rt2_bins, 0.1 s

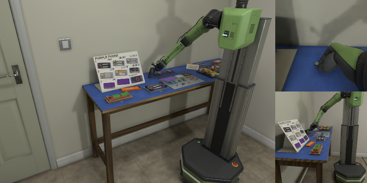R 142 -705 15, 32 -30 -90, -54 -84 8, 1, tips 17 35 124, 16 57 125, 6 44 68, -10 41 61. Base. Camera 1358 634 722, -56 -70 -44, -78 62 1

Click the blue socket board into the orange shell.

0 128 128 129 128 128 128 255 128 128 128 128 128 128 128 128 128 128 128 128 128 128 128
